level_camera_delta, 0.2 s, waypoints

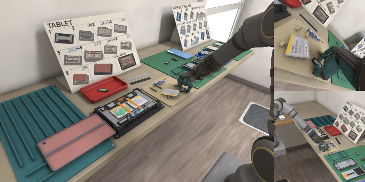R 231 450 670, 0 100 0, -41 0 91, 5, tips 15 26 91, 15 50 92, 6 37 55. Base. Camera 1303, 2 57 82, 100 -4 0

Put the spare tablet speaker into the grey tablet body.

R499499501500500500495t501510496i502491495m500501498 B500500500
